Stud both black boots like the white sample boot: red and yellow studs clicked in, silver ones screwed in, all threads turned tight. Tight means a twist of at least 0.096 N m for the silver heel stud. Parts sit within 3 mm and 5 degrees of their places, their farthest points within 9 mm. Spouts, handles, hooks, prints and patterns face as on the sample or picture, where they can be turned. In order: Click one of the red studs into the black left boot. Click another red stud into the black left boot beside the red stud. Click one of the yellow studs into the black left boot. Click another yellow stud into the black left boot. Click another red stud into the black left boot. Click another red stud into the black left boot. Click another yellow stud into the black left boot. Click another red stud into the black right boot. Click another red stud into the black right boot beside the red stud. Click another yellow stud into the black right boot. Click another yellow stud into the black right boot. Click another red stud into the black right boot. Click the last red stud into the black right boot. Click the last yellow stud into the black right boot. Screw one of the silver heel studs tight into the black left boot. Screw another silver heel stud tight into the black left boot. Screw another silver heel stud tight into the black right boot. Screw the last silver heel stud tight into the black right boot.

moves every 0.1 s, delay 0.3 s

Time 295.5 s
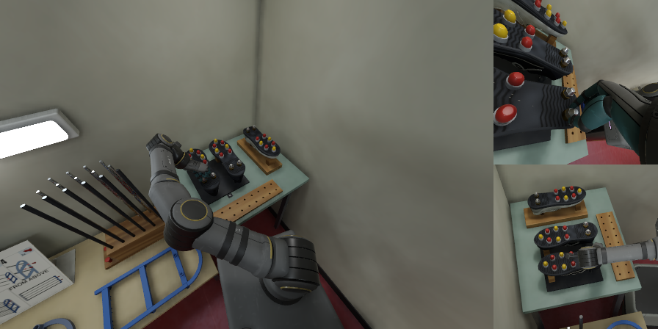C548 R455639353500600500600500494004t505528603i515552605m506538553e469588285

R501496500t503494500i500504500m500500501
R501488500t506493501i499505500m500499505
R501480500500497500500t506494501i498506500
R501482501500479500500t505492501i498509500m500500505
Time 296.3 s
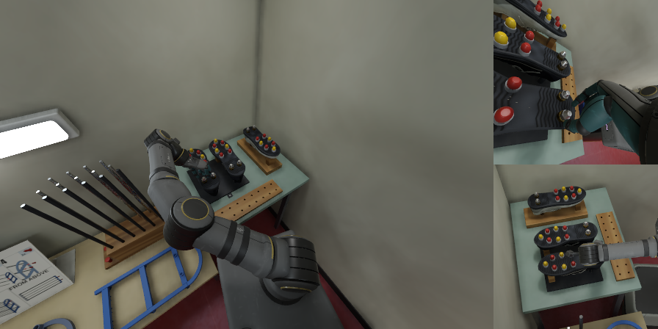C548 R455633353499600499600501505020t511517604i513563605m506537558e471583280

R501500500501437500500
R501500500500437500500
R501500500500437500500
R501500501500437500500
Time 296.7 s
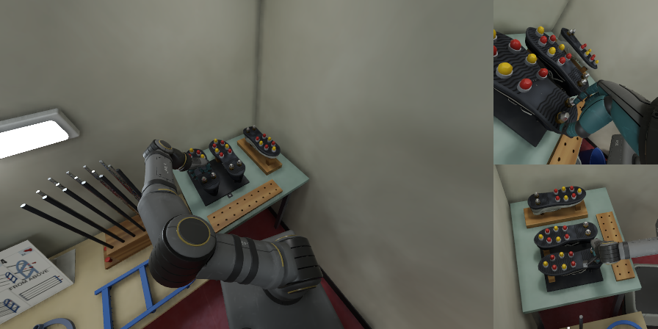C548 R455632353499600499571501570029t512511604i513568605m506536562e478571264

R501499501501440500500
R501488501501455500500
R504476504501472500500
R515468512500482500500
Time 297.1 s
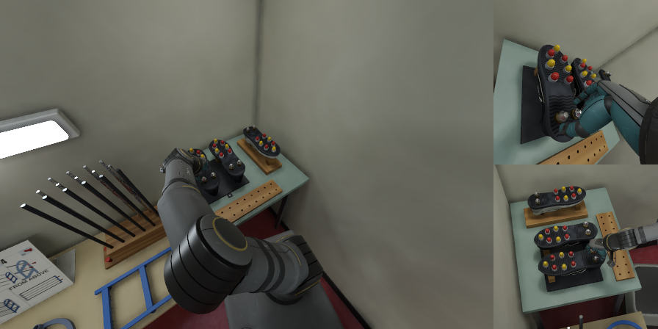C548 R455633353500600499503501600029t512511604i513568605m506536562e497555266

R529467523500483500500
R543472533500482501500
R550477538499481500500
R552481540499481500500
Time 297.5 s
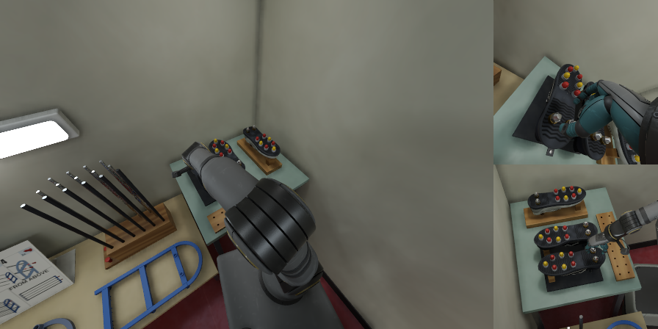C548 R458625355501600500467500594029t512511604i513568605m506536562e514548274

R551483541500480500500
R550483540501479500500
R549484539501480500500
R543486534501483500500
